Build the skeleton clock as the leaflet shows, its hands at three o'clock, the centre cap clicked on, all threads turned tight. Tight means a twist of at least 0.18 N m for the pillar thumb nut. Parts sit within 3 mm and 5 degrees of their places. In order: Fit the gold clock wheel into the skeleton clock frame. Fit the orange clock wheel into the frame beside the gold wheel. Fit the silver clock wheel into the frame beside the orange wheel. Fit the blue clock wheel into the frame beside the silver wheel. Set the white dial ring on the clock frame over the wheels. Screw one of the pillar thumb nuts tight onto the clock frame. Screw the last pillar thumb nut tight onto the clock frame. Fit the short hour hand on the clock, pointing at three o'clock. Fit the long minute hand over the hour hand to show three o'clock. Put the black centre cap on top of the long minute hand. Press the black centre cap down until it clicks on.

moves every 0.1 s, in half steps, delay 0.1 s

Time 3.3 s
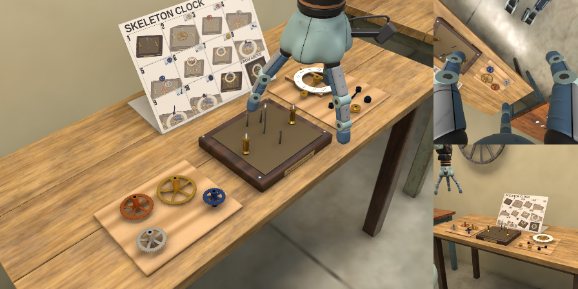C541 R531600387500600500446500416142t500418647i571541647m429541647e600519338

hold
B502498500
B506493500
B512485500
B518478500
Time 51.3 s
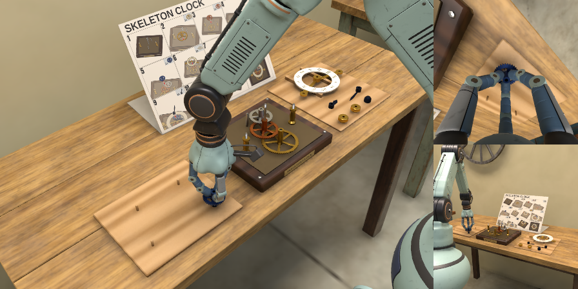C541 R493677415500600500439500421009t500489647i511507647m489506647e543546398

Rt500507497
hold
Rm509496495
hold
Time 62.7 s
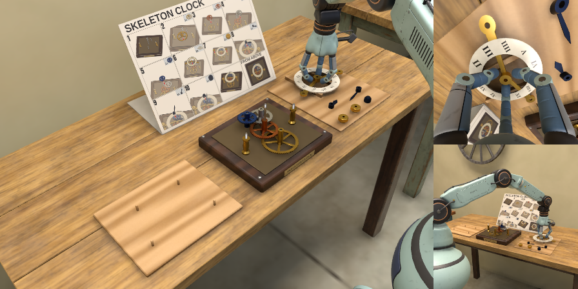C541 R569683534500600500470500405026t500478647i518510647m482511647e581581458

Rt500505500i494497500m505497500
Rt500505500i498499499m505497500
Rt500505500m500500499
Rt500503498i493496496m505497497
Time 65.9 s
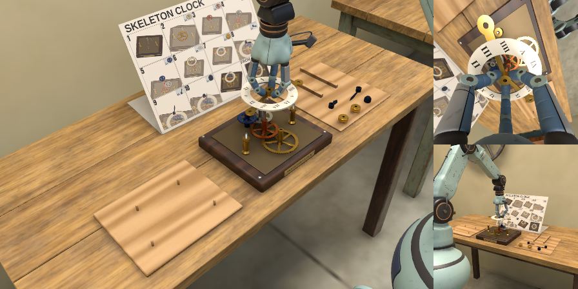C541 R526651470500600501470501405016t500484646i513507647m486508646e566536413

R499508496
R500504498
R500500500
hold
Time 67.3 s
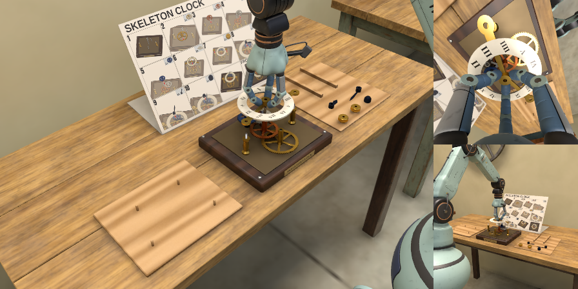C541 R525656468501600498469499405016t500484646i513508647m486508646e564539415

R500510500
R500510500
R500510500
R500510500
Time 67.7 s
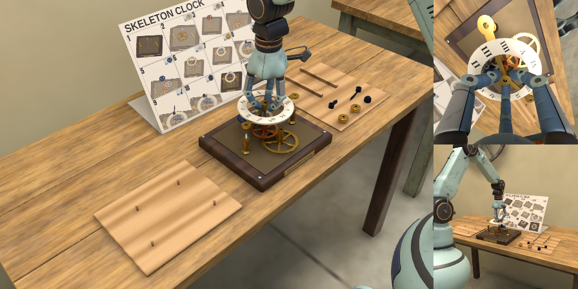C541 R525659468501600499469499405016t500484646i513508647m486508646e563540416

R500510500
R500510500
R500510500
R500508500
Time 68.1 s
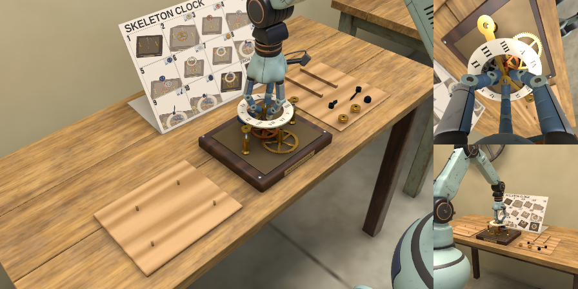C541 R525661468501600498469499405016t500484646i513508647m486508646e562541417

R500508498
R500510498
R500510500
R500510500
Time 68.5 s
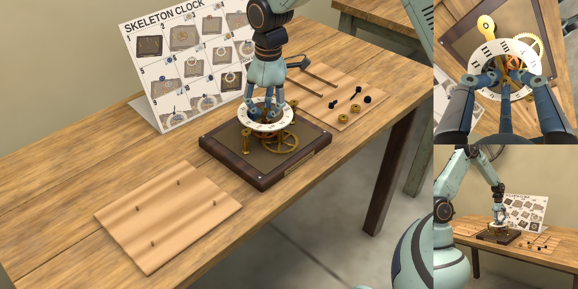C541 R525663468501600498469499405016t500484646i513508647m486508646e562542417

R500510500
R500510500
R500508500
R500510500
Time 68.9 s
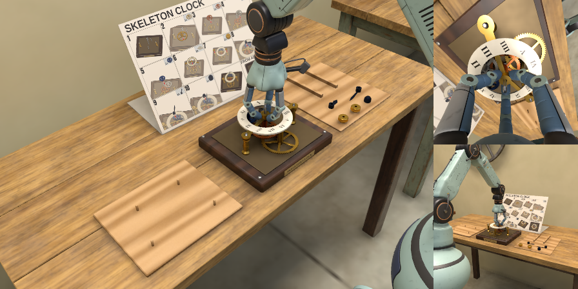C541 R525666468501600498469499405016t500484646i513508647m486508646e561543418

R500510500
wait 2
R500502500
hold
Rt500509496i488494494m511493494
Rt500503498i495498498m504497498
R500500500t500499500i501500500m499500500
Rt500497500i503501500m498502500
Rt500495500i504502500m496503500
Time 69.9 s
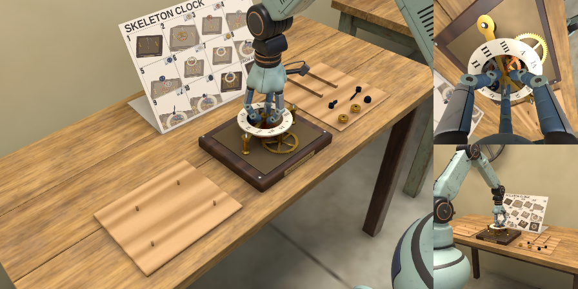C541 R525667468501600498469499405018t500482646i514508647m485508647e560544419

Rt500493500i508504499m495504500
Rt500496500i506504499m496502500
Rt500499500i503502500
R500490500
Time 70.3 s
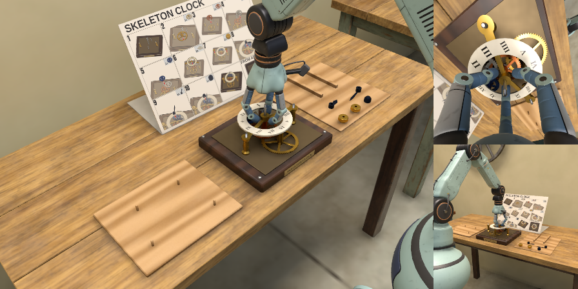C541 R525667468501600498469499405030t500476646i520511646m480512647e560544419

R500478500
R500462500
R502446500t500497500i502501500m498501500
R508442503
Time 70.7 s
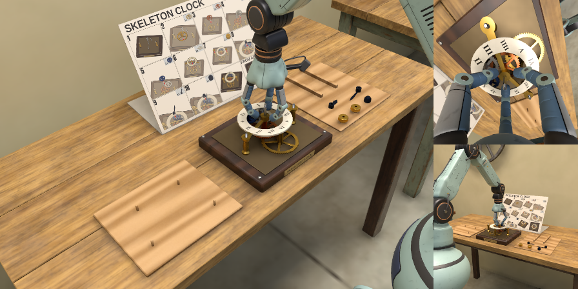C541 R525661468501600499469499405031t500477646i520512647m480512647e563540416

R519448507t500495500i504502500m496502500
R542468515m497502500
R563488523
R580504530500498500500
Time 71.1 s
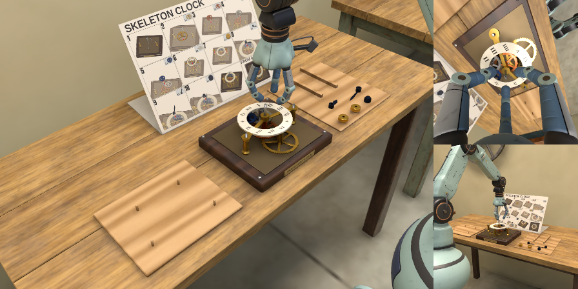C541 R529652470501600499469499405039t500472646i524514647m477513647e567537414

R589518534
R591530534
R588536534502500500500
R588538534
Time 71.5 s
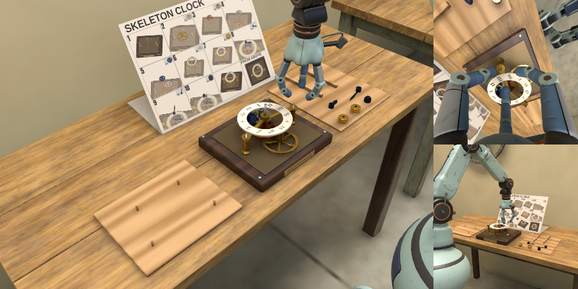C541 R548656477500600498470498405041t500471646i524514647m476514647e573536417

R588542532
R584544531
R578544530502500498500
R567540524
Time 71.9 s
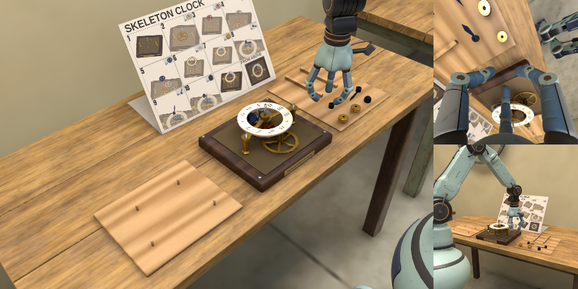C541 R567665484500600499470499405041t500471646i524514647m476514647e579539425

R550534517
R532526512
R517516507
R508508503
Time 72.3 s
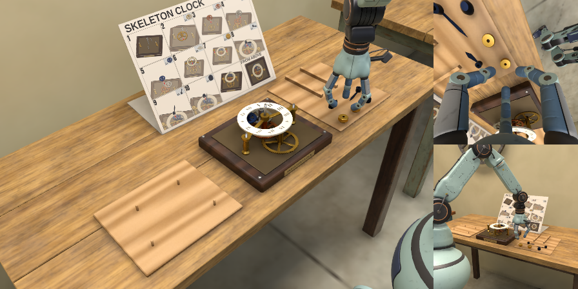C541 R578672488500600500470500405041t500471646i524514647m476514647e582543432

hold
R500500500
hold
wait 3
R500510500
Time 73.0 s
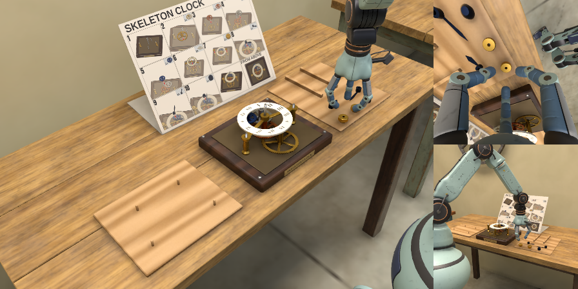C541 R579673488500600500470500405041t500471646i524514647m476514647e583544433

R500522500
R500532500
R498538498
R498538498
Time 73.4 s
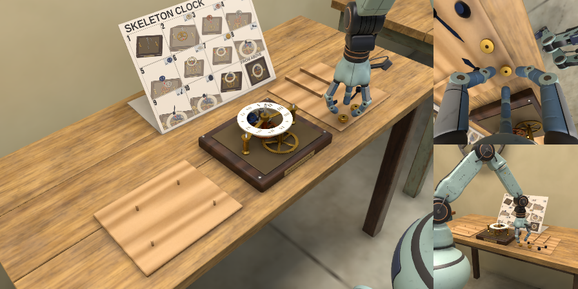C541 R579679488500600500470500405041t500471646i524514647m476514647e582546435

R500534500
R500524500
R500516500
R500508500
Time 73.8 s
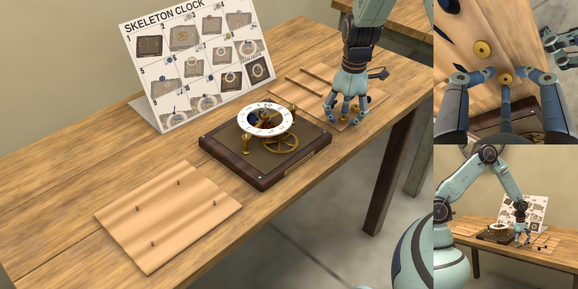C541 R579685488500600500470500405041t500471646i524514647m476514647e581550439

R500504500
hold
Rt500504500i495497500m504497500
hold
Rt500504500i495497500m504497500
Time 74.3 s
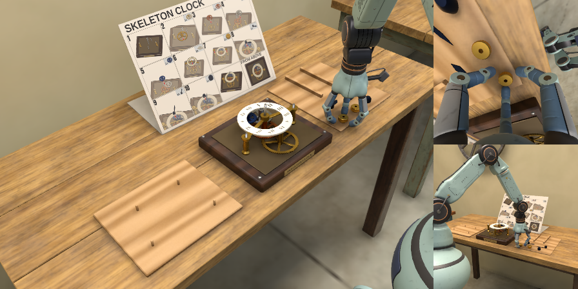C541 R579686488500600500470500405037t500473646i523513647m477513647e581551440

Rt500504501i495497500m505498500
Rt500504501i495497500m505498500
Rt500505500i499500499m505498500
Rt500506500m505497500
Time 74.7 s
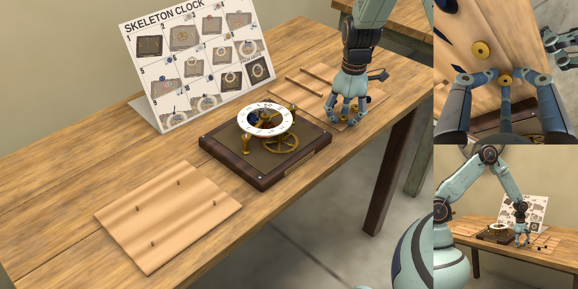C541 R579686488500600500470500405028t500477647i519511648m482511647e581551440

Rt500506500m505497500
Rt500503500m505497500
R500502500t500502499i499499499m502499499
Rt500506497i492495497m507495496
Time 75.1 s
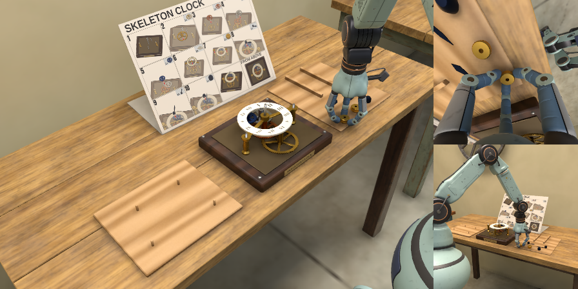C541 R579686488500600500470500405022t500483647i520512647m486509647e581551439

Rt500511494i486491493m512492492
Rt500514493i482490491m516491490
Rt500513494
hold
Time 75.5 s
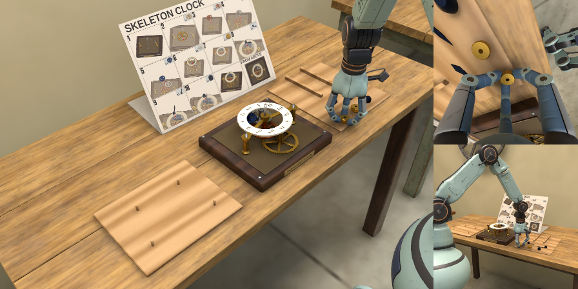C541 R579686488500600500470500405018t500484646i518511646m487507646e581551440

Rm515492492
Ri484490492
R500498500
R500488500
R500474500
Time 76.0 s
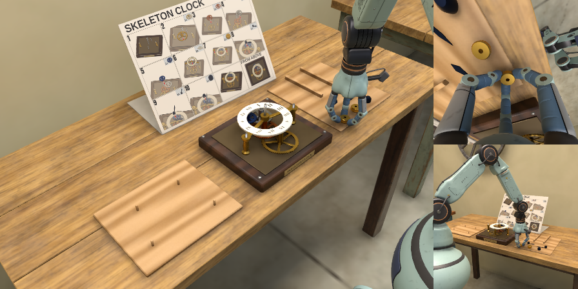C541 R579686488500600500470500405018t500485646i518511646m487507646e581551440

R498454498
R493434495500496500500
R476420486500492500500i483490491m515493491
R455416476500486500500
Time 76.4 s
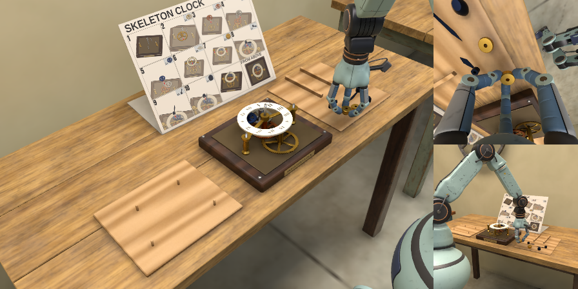C541 R578676487500600500471500404018t500485646i519511646m488507646e582545434

R439426467500480500500
R426438461498476500500
R417450455498472500500
R415460453500470502500
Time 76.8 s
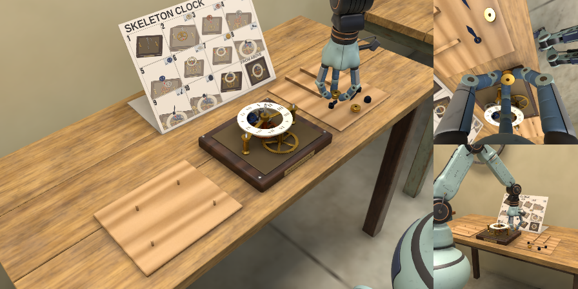C541 R566660481500600500485500401018t500485646i519511646m488507646e579536421

R411468450500470502500
R409476450498470500500
R405482449498470500500
R407488449500470502500m515494492
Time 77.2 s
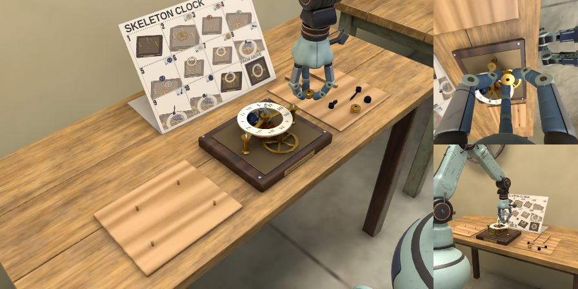C541 R547653470501600500508500400018t500485646i519511646m488507646e574532411

R407496449500470502500
R409504450500470502500
R415514453498472502500
R422522456498474502500
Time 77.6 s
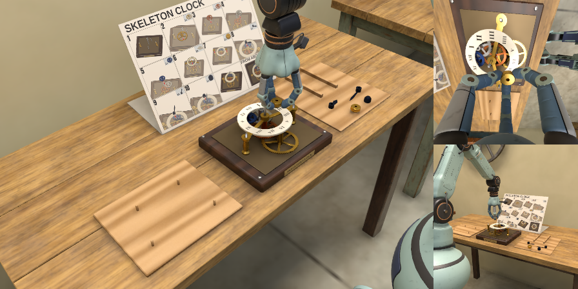C541 R526651459500600501530501405018t500485646i519511646m488508646e568533407

R437530467500480502500
R459534479500486500500
R478528488500492500500
R491520494
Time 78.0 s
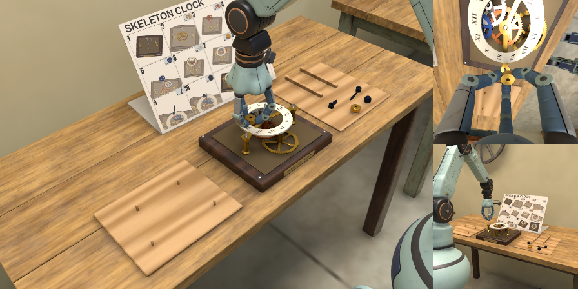C541 R513658451501600500545500411018t500485646i519511646m488508646e560537407

R498512498500500502500
R500506500
hold
hold
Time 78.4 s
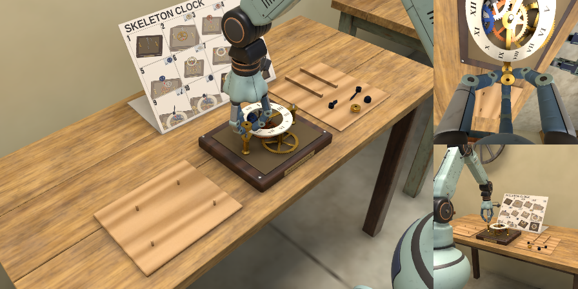C541 R511661450500600500546500411018t500485646i519511646m488508646e558539408

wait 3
R500502500
R500506498
R500510498
R500512500
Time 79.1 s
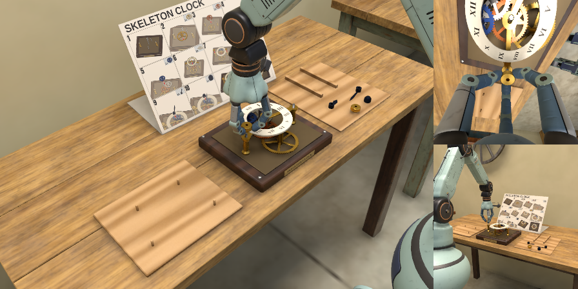C541 R511662450500600500546500411018t500485646i519511646m488508646e558539409

R500512500
R500510500
R500510500
R500512500
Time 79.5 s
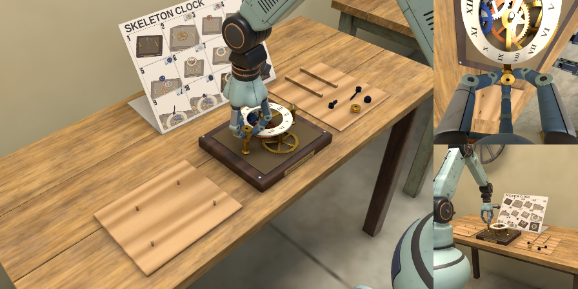C541 R511664450500600500546500411018t500485646i519511646m488508646e557540409

R500510500
hold
R500500500
Rt501511495i482491491m514494493
hold
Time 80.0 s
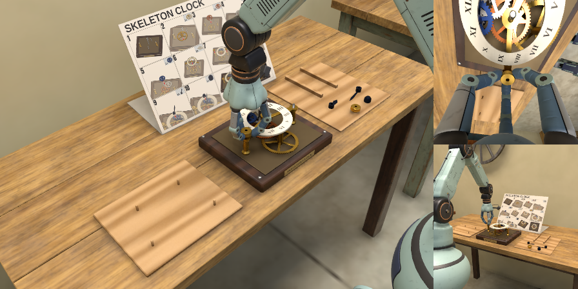C541 R511665451500600500546500411018t500485646i519511646m488508646e556540410

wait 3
R502500498500524500500t501512494i481490490m515494492
R502500498500552500500
R500502498500582500500t501513494i480490489
R500500498498604500500
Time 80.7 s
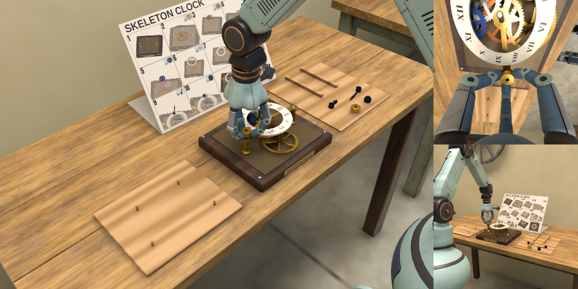C541 R511665451500600500522500402018t500485646i519510646m488508646e556540410

R500500498498616500500
R501502496500616500500
R501500496500618500500t501513494m515494492
R499500494498620502500t501514493
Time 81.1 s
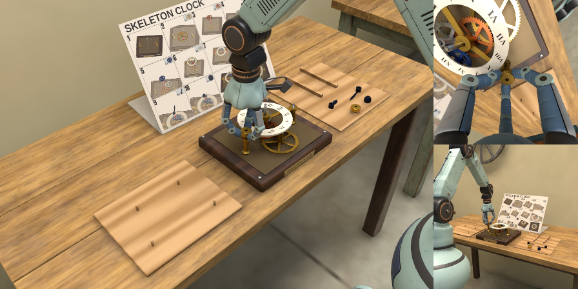C541 R511665451500600500450500413018t500484647i518510646m488507646e556540410

R499500494498620502500
R497500493498616500500
R495500493498618500500
R495500493500616500500
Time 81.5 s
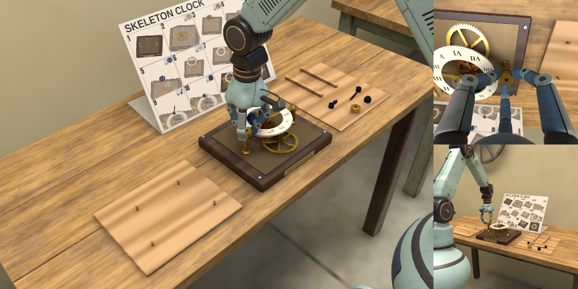C541 R512665451500600500400500495018t500483647i517509645m486506646e557540410

R495500495500616502500
R493500495500618502500
R492500497500618502500t501515493i484489490m519497491
R490500496500620502500
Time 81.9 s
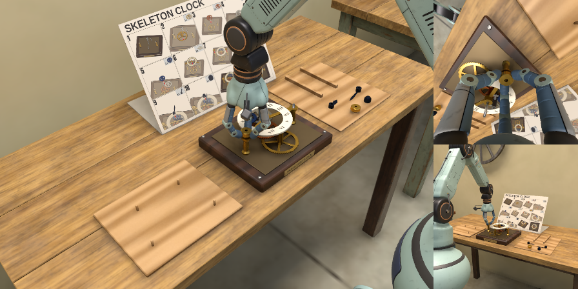C541 R512665451501600500424500565018t500483647i515511645m485506646e557540410

R490500498500620502500
R490500498500620502500
R490500500500616502500
R492500501500616502500t501513493i486487491m521496490
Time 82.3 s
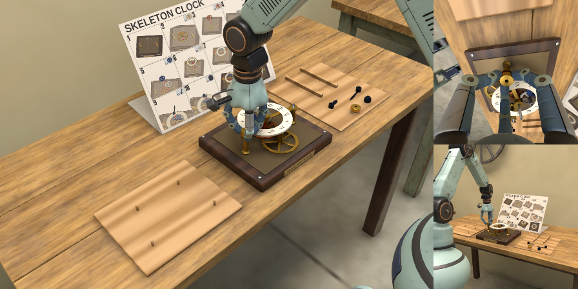C541 R512665450501600500503500600018t500484646i515511645m485507647e557540410

R491500503502618502500
R491500503502618502500
R493500503502618502500
R495500505500618502500
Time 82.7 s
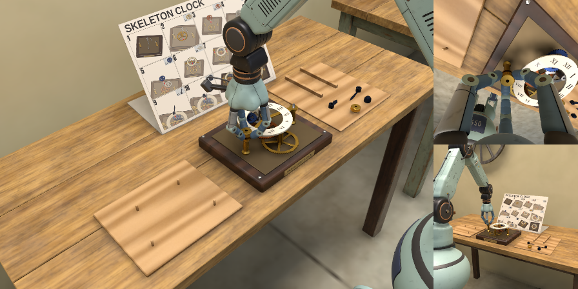C541 R512665450500600500578500562018t500485646i516512646m486509647e556540410

R495500505500618500500
R495500503500616500500
R497498504500594500500
R499500504500570500500t500509496i487491493m514495493
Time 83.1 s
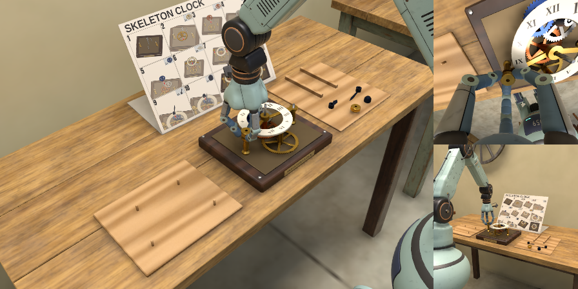C541 R511665450500600500598499480018t500485646i519510646m488509646e556540410

R499500504502536500500t500503499i495497498m504498498
R500498502502504500500t500499500i500501500m498500500
R504498503500476500500t500497500i502502500m497501500
R506498503500452500500t500495500i503503500m495502500
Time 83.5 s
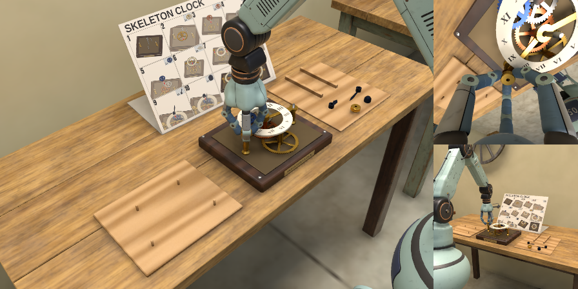C541 R511665450500600500588500452020t500484646i520511646m487510646e556540410

R504498501500422500500t500493500i504502500m494504500
R504498501500394500500t500494500i500501500m494503500
R502498500500384500500t500497500i498499500m496501500
R502498500500382500500i498499500m499500500
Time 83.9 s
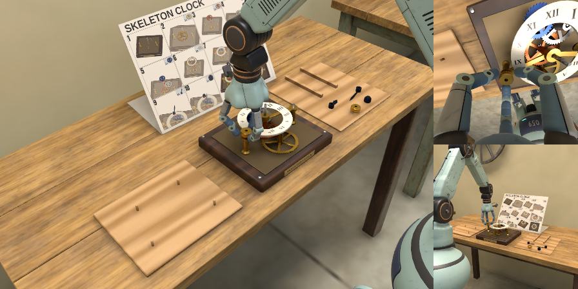C541 R512665450500600500600500506032t500477646i523513646m480513647e557540410

R500500500500378500500m500499500
R500500500500380500500
R500500500500380500500
R500500500500382500500
